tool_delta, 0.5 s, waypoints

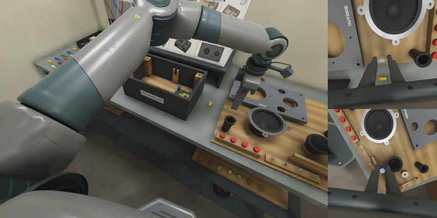R 482 335 224, 0 100 0, 89 0 45, 16. L 304 462 416, 0 100 0, -42 0 -91, 29. Base. Camera 1328, 0 77 64, 100 0 0

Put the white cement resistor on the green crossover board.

R564463498500500486484 L435494406500500501490 B500500500
